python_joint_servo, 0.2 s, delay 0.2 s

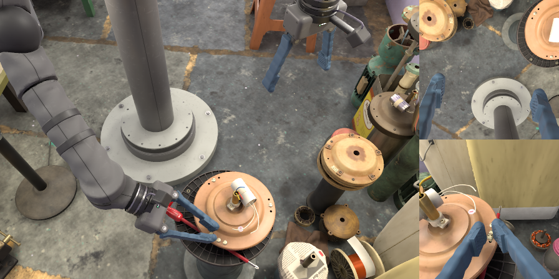R joints 23 19 -24 41 119 -35 -92, 651 -237 586, 70 50 -51, 60 -80 4, 9. L joints 53 16 -58 81 95 -127 83, 562 73 807, 0 0 -100, -23 -97 0, 124. Camera 833 -389 1316, -43 35 -83, 64 77 0
right.servo_j([0.402, 0.329, -0.411, 0.711, 2.078, -0.619, -1.609])
right.gripper.move(0.009)
left.servo_j([0.918, 0.272, -1.005, 1.418, 1.666, -2.209, 1.440])
left.gripper.move(0.124)

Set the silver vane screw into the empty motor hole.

right.servo_j([0.419, 0.279, -0.340, 0.619, 2.126, -0.654, -1.722])
right.gripper.move(0.007)
left.servo_j([0.918, 0.272, -1.004, 1.418, 1.666, -2.209, 1.440])
